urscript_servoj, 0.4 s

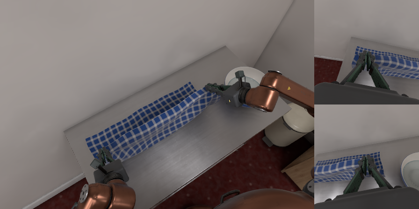R joints 31 69 -6 125 -126 76 39, 601 -292 247, 78 10 -62, 12 -99 0, 3. L joints 40 62 -14 130 -134 87 48, 590 239 247, 78 -6 -62, -8 -100 0, 2. Torso joints 367. Camera 269 210 1088, 40 -27 -88, -54 -84 1
servoj([0.5425, 1.2000, -0.1012, 2.1852, -2.2047, 1.3263, 0.6725]) # right
rq_move(250) # right
servoj([0.7048, 1.0884, -0.2383, 2.2716, -2.3310, 1.5207, 0.8399]) # left
rq_move(251) # left
set_torso([0.367])

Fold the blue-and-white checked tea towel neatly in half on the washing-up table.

servoj([0.4236, 1.2214, -0.0814, 2.2720, -2.2161, 1.3180, 0.7176]) # right
rq_move(245) # right
servoj([0.6159, 1.1060, -0.2443, 2.3612, -2.3430, 1.5345, 0.8896]) # left
rq_move(245) # left
